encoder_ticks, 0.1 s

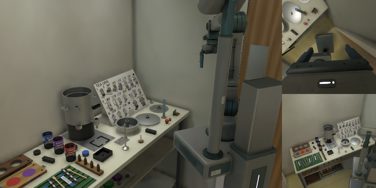R joints 31 -4 9 111 1 74 -22, 391 -129 400, 0 0 -100, 0 -100 0, 110. Torso joints 532. Base. Camera -904 803 842, 87 -33 -38, -36 -93 -1
2395,1997,2147,3306,2056,2887,1799,110,532,0,0,2048

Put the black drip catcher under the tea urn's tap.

2399,1997,2150,3306,2056,2887,1798,110,506,0,0,2048
